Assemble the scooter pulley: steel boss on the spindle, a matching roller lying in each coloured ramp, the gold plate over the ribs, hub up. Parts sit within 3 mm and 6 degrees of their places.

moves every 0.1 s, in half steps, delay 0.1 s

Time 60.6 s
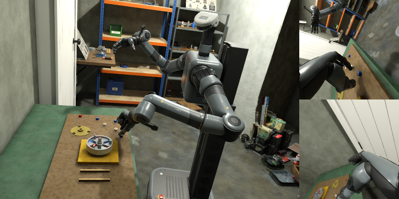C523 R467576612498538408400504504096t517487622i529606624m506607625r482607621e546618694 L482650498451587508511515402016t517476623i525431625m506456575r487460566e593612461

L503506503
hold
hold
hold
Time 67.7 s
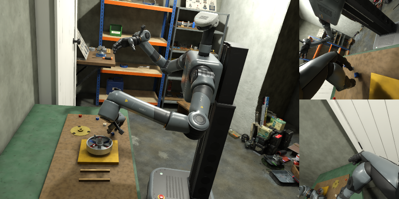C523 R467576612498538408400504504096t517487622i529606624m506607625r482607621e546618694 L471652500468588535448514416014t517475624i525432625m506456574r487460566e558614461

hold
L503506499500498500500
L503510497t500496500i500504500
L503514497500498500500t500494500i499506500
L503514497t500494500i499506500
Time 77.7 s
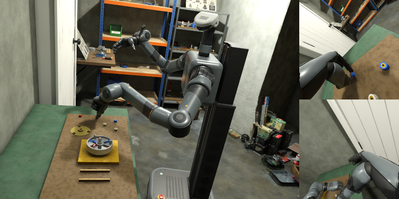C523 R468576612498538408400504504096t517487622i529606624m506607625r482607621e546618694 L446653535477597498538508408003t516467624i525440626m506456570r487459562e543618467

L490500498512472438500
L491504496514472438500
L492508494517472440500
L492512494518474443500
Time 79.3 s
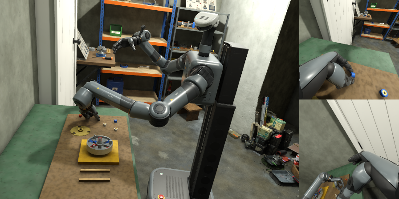C523 R468576612498538408400504504096t517487622i529606624m506607625r482607621e546618694 L445657534552581527566482427003t516468624i525441625m506456569r487459561e522617482

Lt500502500i500497500
Lt500502500i500496500
Lt501505500i501492501m500500501r500500501
Li501491501m500500503r500501503
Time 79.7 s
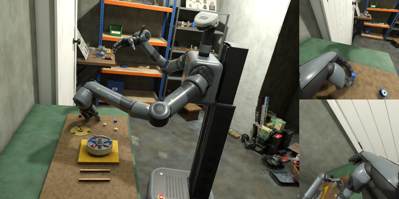C523 R468576612498538408400504504096t517487622i529606624m506607625r482607621e546618694 L445657534552581527566482427006t516471624i525440624m506456569r487459561e522617482

Li501491501m500500505r500501504
Lt501500500i501492501
L500504500t500500499i501491501m500500503r500500502
L500494500500496500500
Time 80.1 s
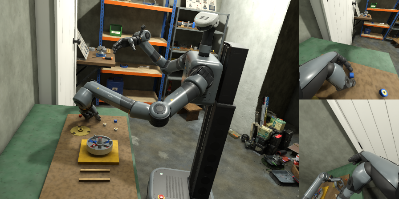C523 R468576612498538408400504504096t517487622i529606624m506607625r482607621e546618694 L445657534552581527566482427012t517474624i525435624m506456573r487460565e522617482

L501484498497490501500i501492501r500500501
L504480495496466505500i500499500
L508478492495442507500t500500501i500504500
L509482493495432507500
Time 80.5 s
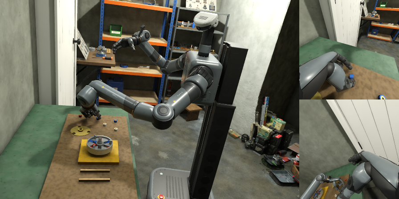C523 R467576612498538408400505504096t517487622i529606624m506607625r482607621e546618694 L446654534545582535578482441016t517474623i526428625m506456574r487460566e526617478

L509484495496430505500
L511490500494430504500i500502500
L510494502492430503500
L512496503493430501500
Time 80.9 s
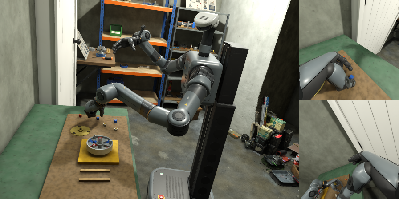C523 R467576612498538408400504503096t517487622i529606624m506607625r482607621e546618694 L447651533520586548598483489014t517474624i525432625m506456574r487460567e541616467

L512498503493428501500
L510500502493428501500
L507500503494430499500
L506502502494440499500
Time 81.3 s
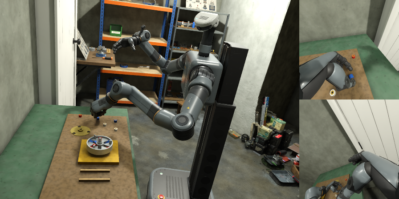C523 R467576612498538408400504504096t517487622i529606624m506607625r482607621e546618694 L448651534493588546590485542013t516474624i525433625m506456574r487460567e547621467

L504504502494454499500
L504508502496470498500
L502508501499484497500
L500506500499492497500
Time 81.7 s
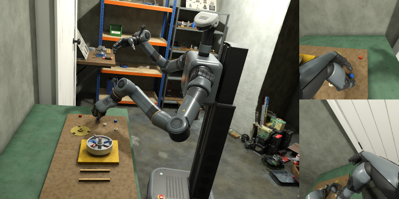C523 R467576612498538408400504504096t517487622i529606624m506607625r482607621e546618694 L449652534480590540573486567013t516474624i525433625m506456574r487460567e544627472

L500504500
hold
hold
hold
L499506497500502500500
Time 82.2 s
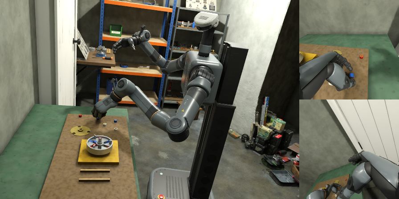C523 R467576612498538408400504504096t517487622i529606624m506607625r482607621e546618694 L449652534480590539571486569013t516474624i525433625m506456574r487460567e543627473

L498510495500504500500t500496500i499504500
L498512495500504500500t500494500i499506500
L499512497t500494500i499507500
L500512500t500494500i499507500
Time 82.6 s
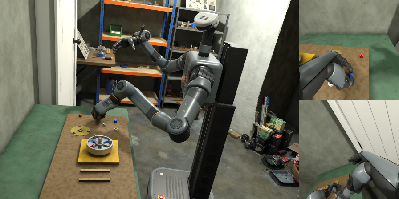C523 R467576612498538408400504504096t517487622i529606623m506607625r482607621e546618694 L449655533481590539573486567007t517470624i525437625m506456574r487460567e544627473

L500508500t500494500i499507500
Lt500494499i499507499
Lt501496498i500505498
Lt502495498m500500497r500500497
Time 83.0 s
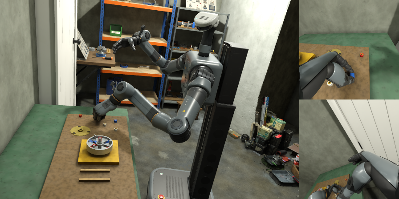C523 R467576612498538408400504504096t517487622i529606624m506607625r482607621e546618694 L449656533481590539573486567001t516467624i524442626m506456574r487460567e545628473

hold
L500498500m500500497r500500497
L502490496500504500500t501496499i500505498m500500497r500499498
L504482486500508500500
